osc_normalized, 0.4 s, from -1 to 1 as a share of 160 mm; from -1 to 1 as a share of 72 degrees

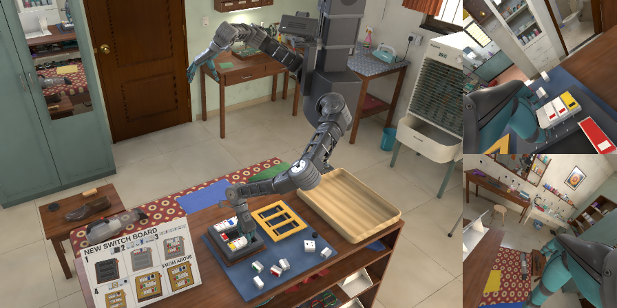R 586 39 688, 0 0 -100, 100 0 0, 96, tips 15 -12 123, 21 106 124, 4 106 125, -13 107 122. L 446 435 83, 0 1 -100, 42 -91 -1, 30, tips 15 -16 124, 17 -77 126, 6 -45 63, -10 -43 56. Base. Camera 647 1582 1380, -10 -81 -58, -99 12 0

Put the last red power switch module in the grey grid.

[0.000, 0.000, 0.000, 0.000, 0.000, 0.000, -1.00, 0.000, 0.000, 0.000, 0.000, 0.000, 0.000, 0.000, 0.000, 0.000, 0.000, 0.000, 0.000, -0.002, 0.002, 0.445, 0.000, 0.000, 0.000, 0.18, 0.000, 0.013, 0.000, -0.006, -0.017, 0.001, 0.000, 0.005, 0.055, 0.000, 0.014, 0.050, 0.000, 0.000, 0.000]
